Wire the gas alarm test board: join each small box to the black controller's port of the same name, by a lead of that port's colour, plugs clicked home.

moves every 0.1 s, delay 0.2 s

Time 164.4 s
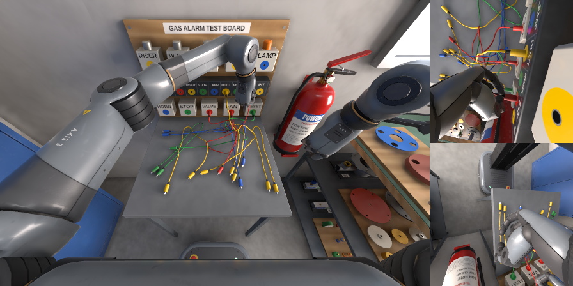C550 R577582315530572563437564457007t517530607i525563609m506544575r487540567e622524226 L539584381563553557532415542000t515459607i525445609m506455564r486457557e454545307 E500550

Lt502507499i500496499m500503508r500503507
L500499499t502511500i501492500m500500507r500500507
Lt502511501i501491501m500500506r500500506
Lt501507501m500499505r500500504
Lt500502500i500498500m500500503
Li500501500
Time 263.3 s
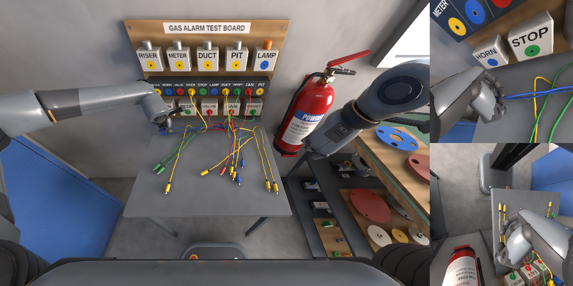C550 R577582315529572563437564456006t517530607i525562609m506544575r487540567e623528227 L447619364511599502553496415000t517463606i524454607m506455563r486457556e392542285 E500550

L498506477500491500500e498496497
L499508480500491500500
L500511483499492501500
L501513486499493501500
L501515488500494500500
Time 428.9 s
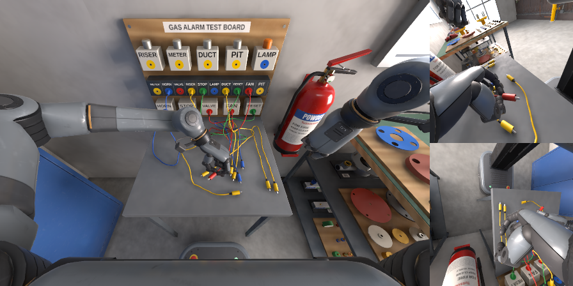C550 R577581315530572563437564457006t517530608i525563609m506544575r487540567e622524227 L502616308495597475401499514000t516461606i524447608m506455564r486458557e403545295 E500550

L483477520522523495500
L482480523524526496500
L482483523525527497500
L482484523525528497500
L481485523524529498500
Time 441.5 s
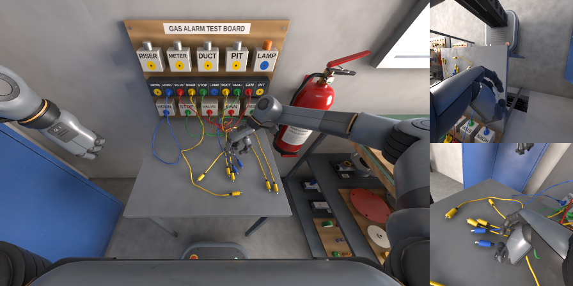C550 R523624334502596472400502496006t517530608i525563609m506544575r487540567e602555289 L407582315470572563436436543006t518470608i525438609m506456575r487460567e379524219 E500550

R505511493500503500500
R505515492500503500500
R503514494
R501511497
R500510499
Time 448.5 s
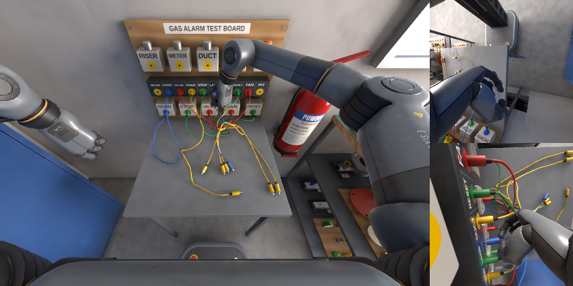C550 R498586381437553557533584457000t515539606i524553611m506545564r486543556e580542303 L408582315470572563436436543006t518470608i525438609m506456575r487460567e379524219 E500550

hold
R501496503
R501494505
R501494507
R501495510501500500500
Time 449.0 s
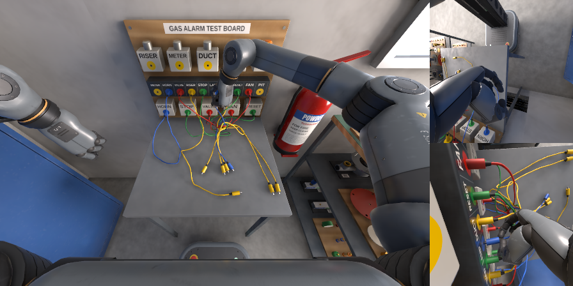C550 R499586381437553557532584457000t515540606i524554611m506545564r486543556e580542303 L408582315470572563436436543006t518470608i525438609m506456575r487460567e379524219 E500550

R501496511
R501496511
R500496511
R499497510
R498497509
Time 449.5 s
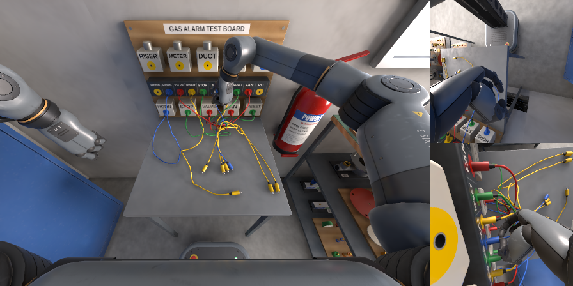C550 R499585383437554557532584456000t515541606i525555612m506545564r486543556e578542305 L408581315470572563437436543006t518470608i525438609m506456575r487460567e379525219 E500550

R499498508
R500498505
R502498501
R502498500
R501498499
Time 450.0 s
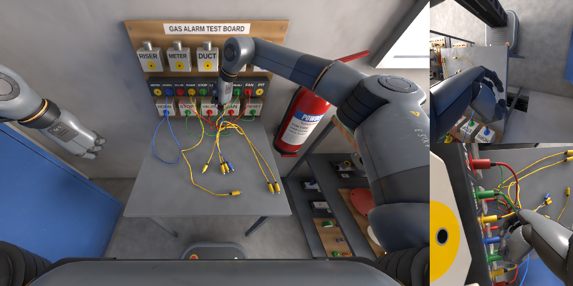C550 R498585383438553557532584457000t515541606i525555612m506545564r486543556e578542304 L408581315470572563436436543006t518470608i525438609m506456575r487460567e379524219 E500550

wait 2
Ri498481486
Rt504507496i499487490m500499502r500499502
Rt502497499i500499495m500498507r500497506
Rt502490502i501507497m500500508r500499507
R501498500t502489502i501508498m500501508r500500507
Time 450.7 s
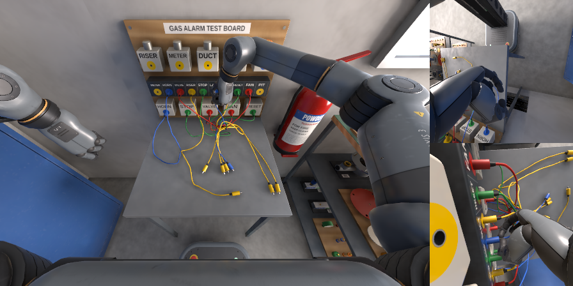C550 R499585382437553557532584457000t515540607i525555612m506544565r487542557e579542304 L408582315470572563436436543006t518470608i525438609m506456575r487460567e379524219 E500550

Rt502490502i501507499m500501508r500500506
Rt501495500i501505499
Rt500499499
Rt499501500i500502500m500500501
hold
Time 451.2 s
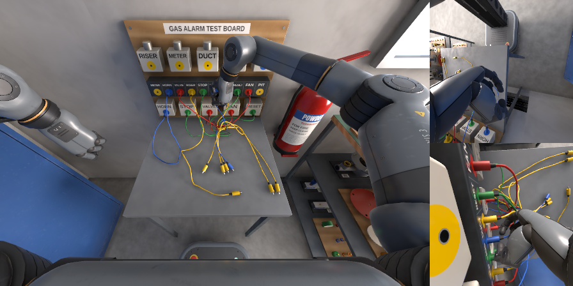C550 R499584383437553558532585458008t518529608i526564608m506544576r487540567e579542304 L408582315470572563436436543006t518470608i525438609m506456575r487460567e379524219 E500550

R501500498t500501500i500500501
R503498496m500500499
R506496494i500499501
R509493487
R511492478i500499500m500500499
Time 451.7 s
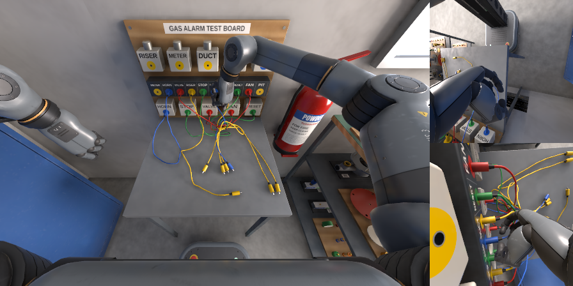C550 R500584381437553558532585458007t517530608i526564609m506544576r487540567e581541303 L408582315470572563436436543006t518470608i525438609m506456575r487460567e379524219 E500550

R513492468i500499500
R515495461498501501500
R519501460493509506500i500499500e532496479
R522506462487518511500
R522509466482524514500
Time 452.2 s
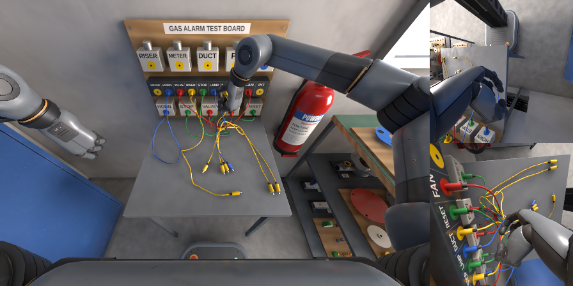C550 R508581364439552559526584453007t517530607i525563609m506544575r487540567e596538294 L408582315470572563436436543006t518470608i525438609m506456575r487460567e379524219 E500550

R521510469480527515500
R520510473479527514500
R520510475478528513500
R519510476478529512500
R518511478478529511500
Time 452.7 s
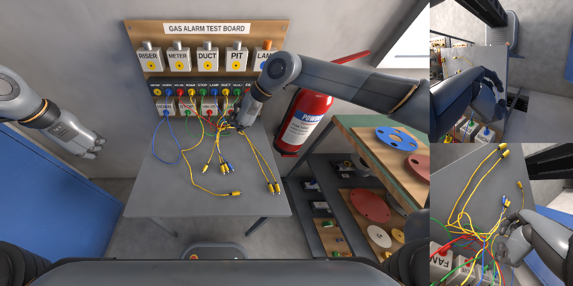C550 R520587347456561566475561425006t517530607i525563609m506544575r487540567e610541281 L408582315470572563436436543006t518470608i525438609m506456575r487460567e379524219 E500550

R519511479477529511500
R519511480478528510500
R519512480477528508500
R519512481476528507500
R519513481476528507500
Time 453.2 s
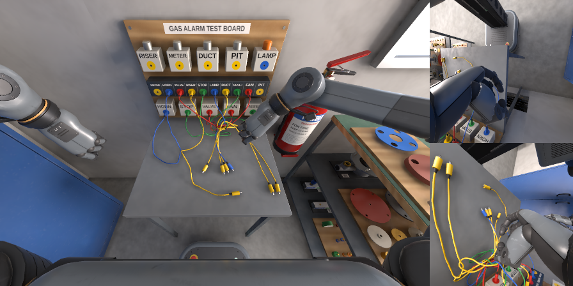C550 R531594335476581554426521436006t517530607i525563609m506544575r487540567e619541267 L408582315470572563436436543006t518470608i525438609m506456575r487460567e378524219 E500550

R520514481476527506500
R521515481475527505500
R522516482474527504500
R522518482475526503500
R523520481474525502500
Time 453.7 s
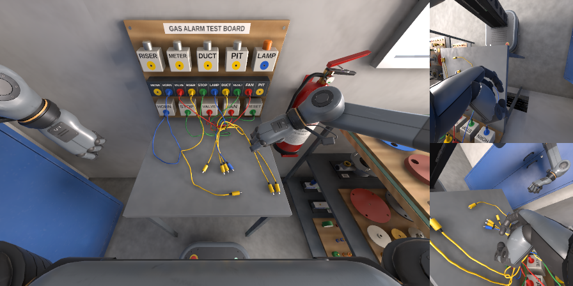C550 R542602323487597520402491481006t517530607i525563609m506544575r487540567e623539255 L408582315470572563436436543006t518470608i525438609m506456575r487460567e379524219 E500550

R523522481475524501500
R523523483477522501500
R521524484479518501500
R518525486483514500500
R513525489490508499500
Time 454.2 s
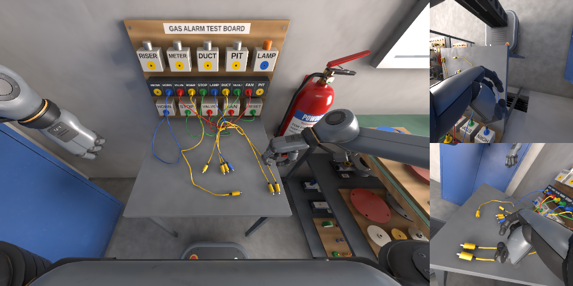C550 R555614312484597481405490529006t517530607i525563609m506544575r487540567e625538247 L408582315470572563436436543006t518470608i525438609m506456575r487460567e379524219 E500550

R508522493
R504513497500500500500
R501504499
hold
hold
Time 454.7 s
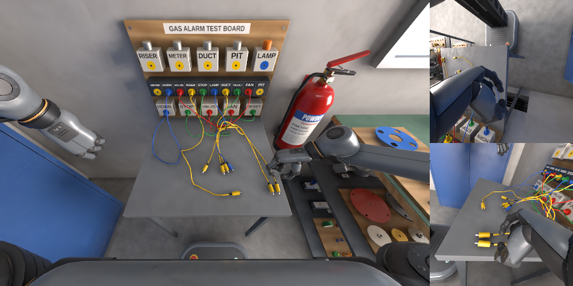C550 R559623308483595474407494537006t517530607i525563609m506544575r487540567e625540247 L408582315470572563436436543006t518470608i525438609m506456575r487460567e379524219 E500550

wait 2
R499507494
R499514489
R500515490
R500512495
R500510498
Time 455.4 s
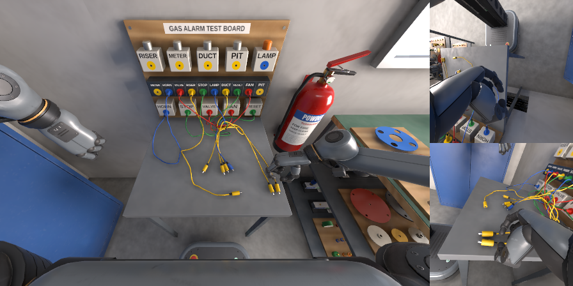C550 R559627305483595474407494537006t517530607i525563609m506544575r487540567e626540246 L408582315470572563436436543006t518470608i525438609m506456575r487460567e379524219 E500550

R500509499e499500505
R500506500e500498503
Re500501501
R500503500
Rt499501501i500497500
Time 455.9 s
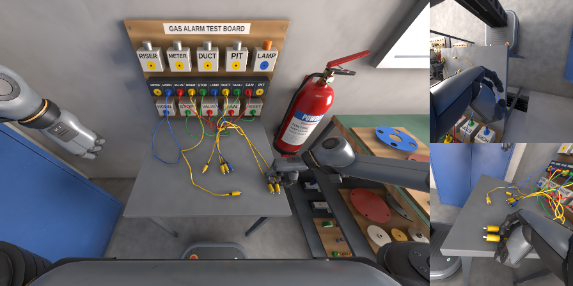C550 R559631305483595474407494537006t518530607i525563609m506544575r487540567e626541248 L408582315470572563436436543006t518470608i525438609m506456575r487460567e379525219 E500550

Rt499503501i500495500
R499503499i500495500
Ri500495500
Rt499502501i499495500
R500503500t499502501i499495500
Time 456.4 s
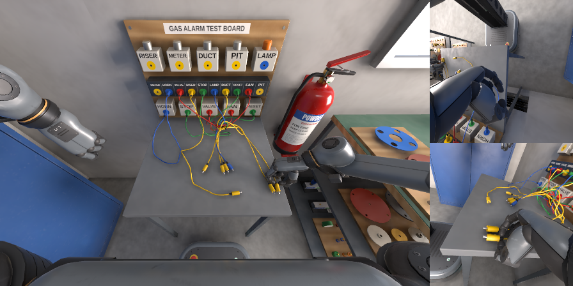C550 R559631305483595474407494537001t518533606i525558609m506544575r487540567e625541248 L408581315470572563436436543006t518470608i525438609m506456575r487460567e379524219 E500550

Rt499500500i500498498
Rt500505498i499494495m500500497r500500498
Rt501510495i499490492r500500497
Rt501512495i499488492m500500497
Rt501512495i499488493m500500497r500500497
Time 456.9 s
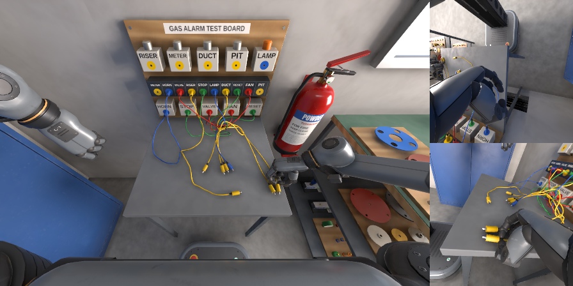C550 R559631305483595474407494537000t518535605i525553607m506544574r487540566e626541248 L408581315470572563436436543006t518470608i525438609m506456575r487460567e379524219 E500550

R499497499m500500497r500500497
R500492499t502512496m500500497
R500484499t502511496i499490494m500500497r500500497
R500478499t502506498i499493497m500500497
R500475498t502505499i500494498m500500497r500500497
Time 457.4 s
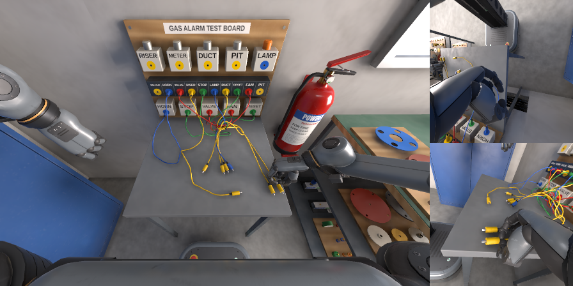C550 R559629304483595474407494537000t516537606i524551607m506544569r487540562e625539246 L408581315470572563437436543006t518470608i525438609m506456575r487460567e379524219 E500550

R500477498t502504499m500500497r500501497
R500487499t502503500i500497499r500501498
R500496500i500496498m500500501r500501500
hold
R500500500t502504498m500500502r500500502
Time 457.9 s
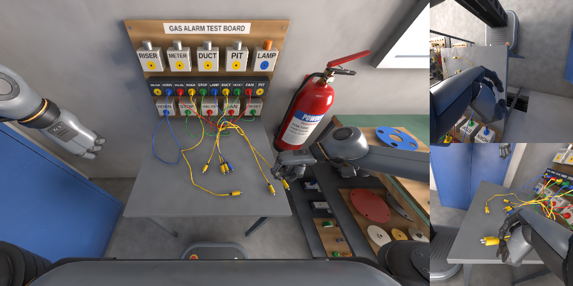C550 R559619303483595474407494537000t516536607i524551609m506544565r487541558e625535242 L408581315470572563436436543006t518470608i525438609m506456575r487460567e379524219 E500550

hold
hold
hold
hold
R498490505505494499500
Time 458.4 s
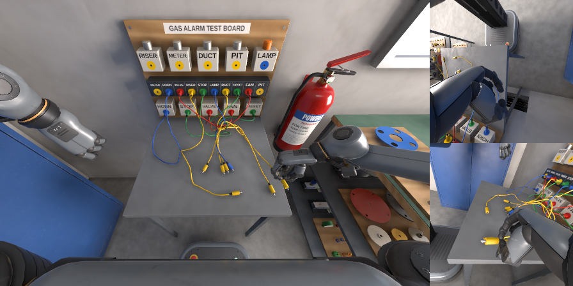C550 R559619303483595474407494537000t516536607i524551609m506544567r487541560e625535242 L408581315470572563436436543006t518470608i525438609m506456575r487460567e379524219 E500550

R496480510511488498500
R495478514517482497500
R494480518521476497500
R493482520522473496500
R494484521522473496500
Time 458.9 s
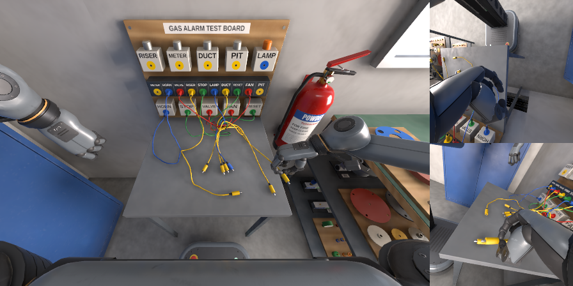C550 R557611309490599490401492515000t516536607i524551609m506544567r487541560e625534244 L408581315470572563436436543006t518470608i525438609m506456575r487460567e379524219 E500550

R494486521523472496500
R494487520523472495500m500500501r500500501
R495488520522472495500
R496489521522472495500
R496490521522471495500m500500501
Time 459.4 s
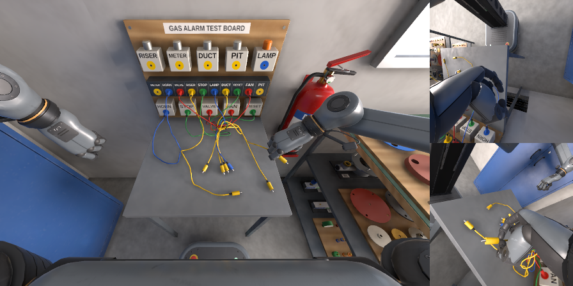C550 R554603322494595529408506461000t516536607i524551609m506544568r487541560e624536252 L408581315470572563437436543006t518470608i525438609m506456575r487460567e379524219 E500550

R496490521522471494500
R496491521521471494500e496500513
R497492522520471494500
R497492524520470493500
R497492525520470493500
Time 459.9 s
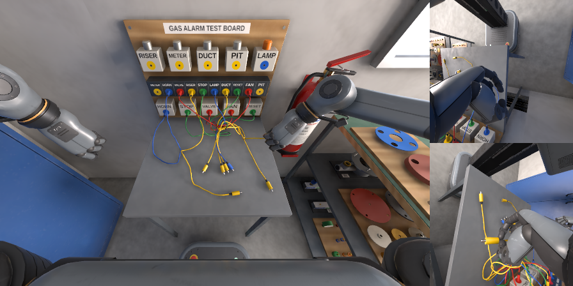C550 R551597335478579558443538427000t516536607i524551609m506544569r487541561e622537259 L408581315470572563437436543006t518470608i525438609m506456575r487460567e379524219 E500550

R497491527519470493500
R497491528518470492500
R497492530518470492500
R496492533517470492500
R496492534516471492500
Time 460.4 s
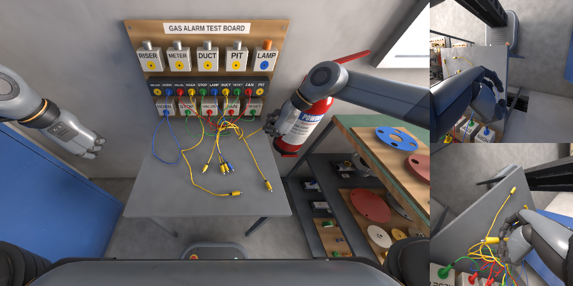C550 R549592349452562563495569428000t516536607i524551609m506544569r487542561e619541268 L408581315470572563437436543006t518470608i525438609m506456575r487460567e379524219 E500550

R496494534514475492500
R497495534508485495500r500500501
R497496533504493498500m500500501
R498499529502498499500
R499501523
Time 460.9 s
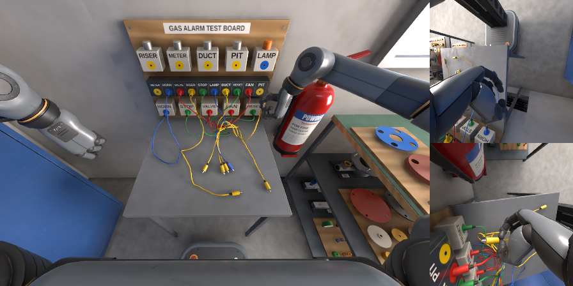C550 R546588368434556551531581451000t516536607i524551609m506544569r487541561e610544281 L408581315470572563437436543006t518470608i525438609m506456575r487460567e379524219 E500550

R499500512r500499501
hold
hold
Rr500500499
R500500501m500500499
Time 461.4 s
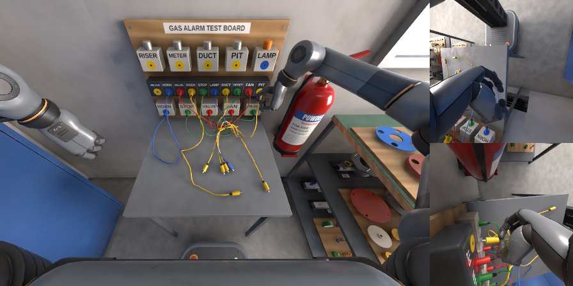C550 R546588376434555551532582452000t516536607i524551609m506544570r487541562e607545286 L408581315470572563436436543006t518470608i525438609m506456575r487460567e379524219 E500550

R500501505501498499500e497498503
R499501507501497498500e494497506
R499500505
hold
hold
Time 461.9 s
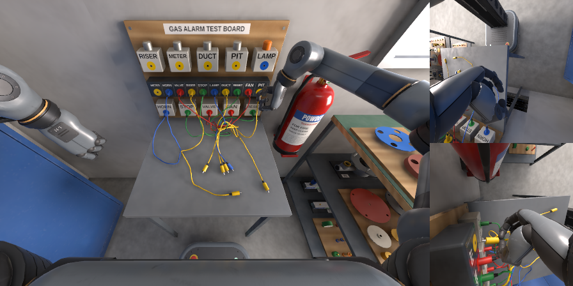C550 R546589378434556550534582453000t516536607i524551609m506544569r487541561e605544287 L408582315470572563437436543006t518470608i525438609m506456575r487460567e379525219 E500550

hold
R500500501
R499500503
R499500504
R500499505
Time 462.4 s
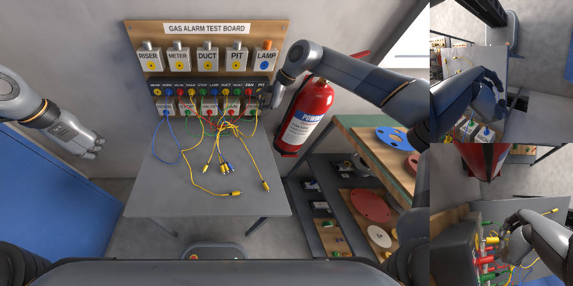C550 R545589378434556550534582453000t516536607i524551609m506544569r487541561e604544288 L408581315470572563436436543006t518470608i525438609m506456575r487460567e379524219 E500550

R501499505
R501499503
R502498501502501500500
R504497501503502500500
R506496501503502500500
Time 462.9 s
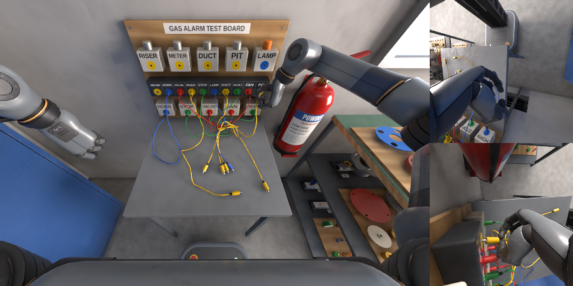C550 R546588380434556551534582454000t516536607i524551609m506544569r487541561e604545288 L408582315470572563436436543006t518470608i525438609m506456575r487460567e379524219 E500550

R507496501503503500500
R507495501504503499500m500500501r500500501
R507495501504503499500
R505496502t502505498
Ri499494497
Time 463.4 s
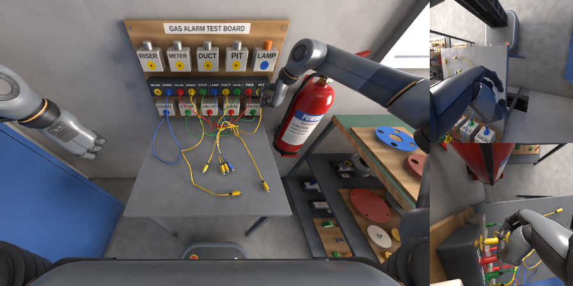C550 R549586380437553557533584457000t516536608i524551609m506544569r487541562e607543285 L408581315470572563436436543006t518470608i525438609m506456575r487460567e379524219 E500550

Rt502506497
Rt503507497i500493496r500500499
hold
R500499503t503508496i499492495m500500499
R500499505
R500499506t503509496i499491495m500500498r500501499
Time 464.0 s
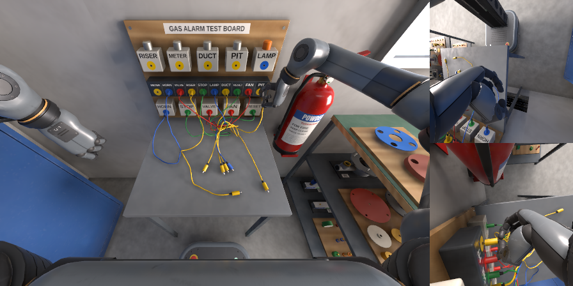C550 R549586380437553557533584457000t515536608i524551609m506544570r487541561e607543285 L408581315470572563436436543006t518470608i525438609m506456575r487460567e379524219 E500550

R500499508
R500498509t503510495i499490494r500501498
R500498510
R500498510t503511494i499488493m500500499
R498499510
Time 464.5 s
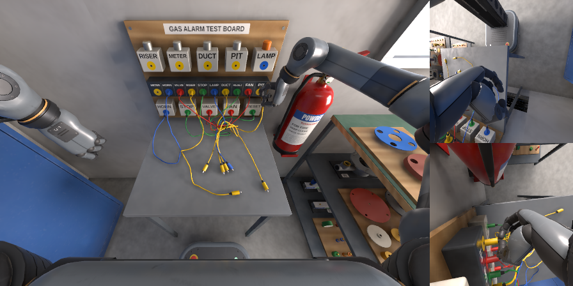C550 R549585381437553557533584457000t515537608i524552609m506544568r487542560e606543287 L408581315470572563437436543006t518470608i525438609m506456575r487460567e378525220 E500550

R497499509t504512493i499487492m500500498r500500499
R497500508
R498500506t504513493
R499500503t504514493i499486491m500500499r500501499 L499501502
R499499500
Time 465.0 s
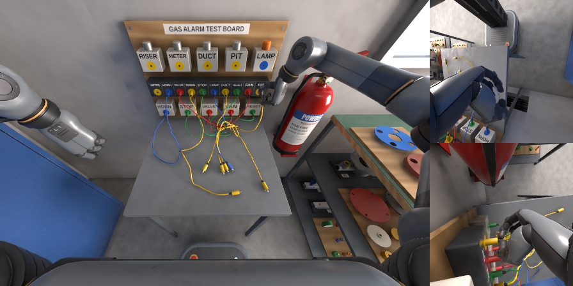C550 R549586382438553557533584457000t515537607i524552609m506544566r487542558e605544288 L407581315470572563437436543006t518470608i525438609m506456575r487460567e378525220 E500550

R500499499t505514492i499485490m500501498r500501499 L500501501
R500499499
R499499499
hold
hold
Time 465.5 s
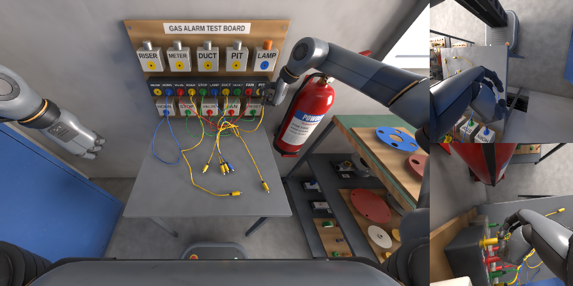C550 R549586381437553557532584457000t515538608i524551609m506545564r486543557e606543286 L408582315470572563437436543006t518470608i525438609m506456575r487460567e378524219 E500550

R500499499t504513493i499487491m500500501
Rt503505496i500496496m500499505r500498503
R499499499t502496500i501507499m500500506r500497507
Rt502492501i501511500m500498508r500499507
Rt502492501i501512501m500499507r500500506
R501500500m500500505r500500504
Rt500498499i500502500
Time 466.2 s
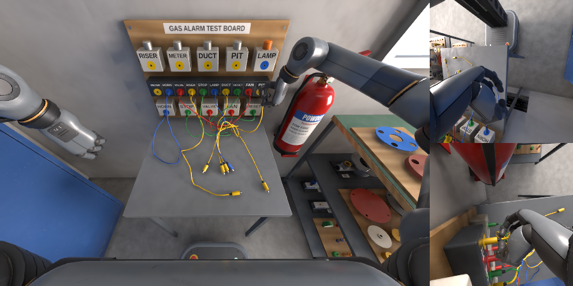C550 R549585381437553557533585458004t517532608i525561609m506543572r487541564e606543286 L408582315470572563436436543006t518470608i525438609m506456575r487460567e379524219 E500550

hold
Rt500501500m500500501
R500500499
R501499498
R504496496
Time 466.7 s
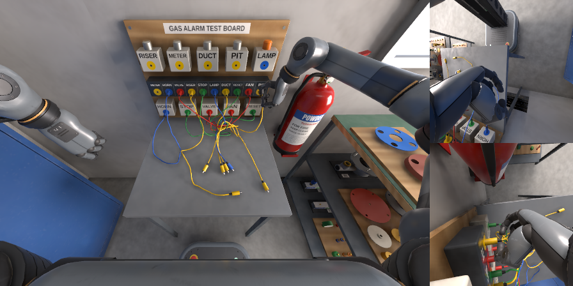C550 R549585381437553557533585458007t518530608i525563609m506544575r487540567e606543286 L408582315470572563436436543006t518470608i525438609m506456575r487460567e379524219 E500550

R507494490
R509492483
R508492473
R503494463
R499499459496507503500
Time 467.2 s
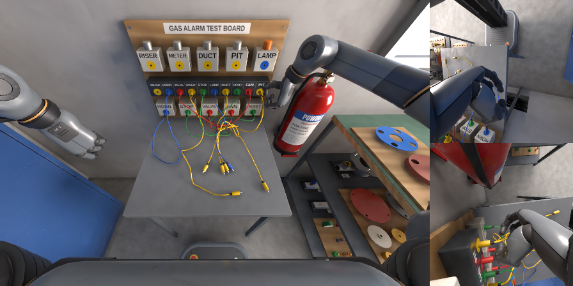C550 R552582373438553558533585458006t518530608i525563609m506544575r487540567e612541279 L408582315470572563436436543006t518470608i525438609m506456575r487460567e379524219 E500550

R496504459489518507500
R495508462484526509500
R495510465482530510500
R495512468482530510500
R495512471481530509500e504494489
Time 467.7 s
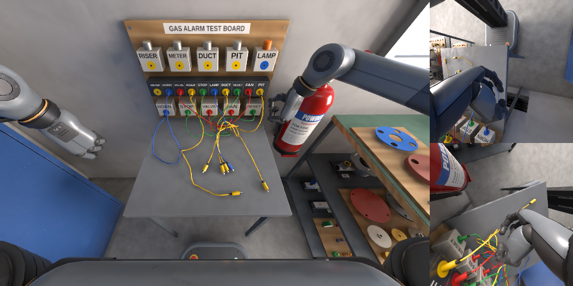C550 R551585352453558567503576435006t518530608i525563609m506544575r487540567e619538266 L408582315470572563436436543006t518470608i525438609m506456575r487460567e379524219 E500550

R495513473480530508500
R495512475480529507500
R496513476479530507500
R496513478479530506500
R496514478479529505500
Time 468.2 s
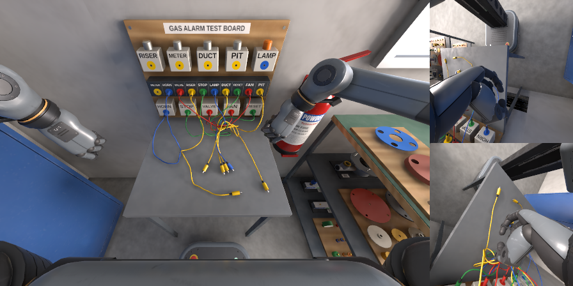C550 R549592337481577561451546426006t518530608i525563609m506544575r487540567e621536262 L408582315470572563436436543006t518470608i525438609m506456575r487460567e379524219 E500550

R496515479478529504500
R496515481478529504500
R496516481477528503500
R497518481477528503500
R497520481476528502500
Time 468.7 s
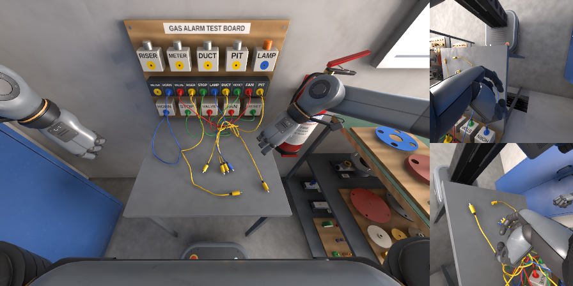C550 R548601325500596529413514452006t518530608i525563609m506544575r487540567e621538261 L408581315470572563436436543006t518470608i525438609m506456575r487460567e379524219 E500550

R497520482477526501500
R498523483477525500500
R499523485479523500500
R499522487482519500500
R499522489487514500500
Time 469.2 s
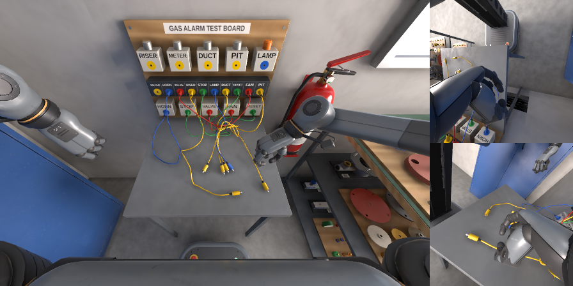C550 R547614314502599485400501497006t518530608i525563609m506544575r487540567e622542261 L408581315470572563436436543006t518470608i525438609m506456575r487460567e379524219 E500550

R499524492494507500500
R499518495498502500500
R500508498
hold
hold
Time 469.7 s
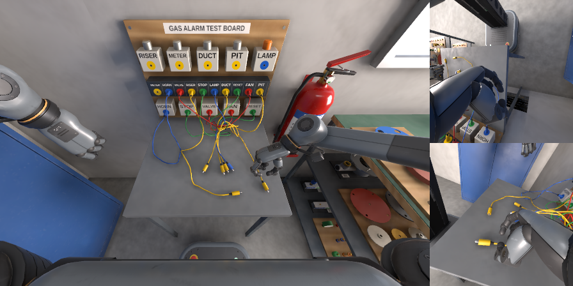C550 R546623309499596472401502510006t518530608i525563609m506544575r487540567e622546262 L408581315470572563436436543006t518470608i525438609m506456575r487460567e379524219 E500550

hold
R500507494
R500514489
R500515490
R501512495
R500511498e499500503
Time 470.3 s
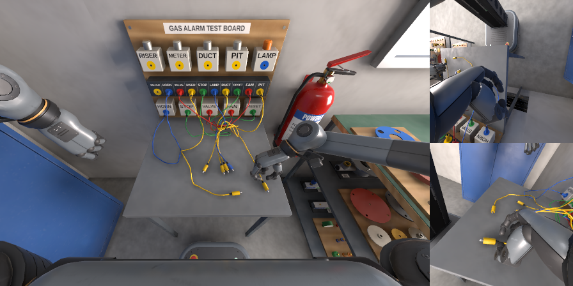C550 R546628306499596472401502510006t518530608i525563609m506544575r487540567e622547261 L408581315470572563436436543006t518470608i525438609m506456575r487460567e379524219 E500550

R500509499e499500503
R500505500
R500503500
Ri500497500
Rt499503500i499495500
